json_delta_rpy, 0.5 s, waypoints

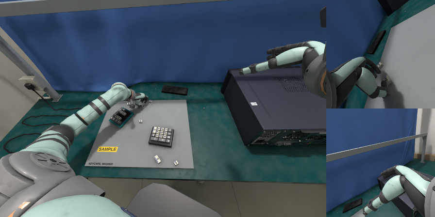R 450 -38 440, 44 70 -56, 86 -51 4, 81, tips 13 -10 103, 18 89 104, 3 90 105. L 522 391 31, 0 0 -100, -96 27 0, 14, tips 14 -21 90, 14 -58 92, 6 -37 62. Base. Camera 143 37 594, 55 31 -77, 43 -90 -6

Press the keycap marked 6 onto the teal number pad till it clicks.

{"right": {"position": {"x": 0.2, "y": 0.1, "z": 0.0}, "index": {"index_x": 0.0, "index_y": -0.1, "index_z": 0.0}, "middle": {"middle_x": 0.0, "middle_y": -0.1, "middle_z": 0.0}}, "left": {"position": {"x": -0.7, "y": 0.3, "z": -14.2}, "rotation": {"roll": 0.1, "pitch": 0.0, "yaw": 0.0}, "grip": 0.11, "thumb": {"thumb_x": 0.0, "thumb_y": -4.4, "thumb_z": -0.8}, "index": {"index_x": 0.4, "index_y": 6.3, "index_z": -1.4}, "middle": {"middle_x": -0.2, "middle_y": 0.0, "middle_z": -1.8}}}
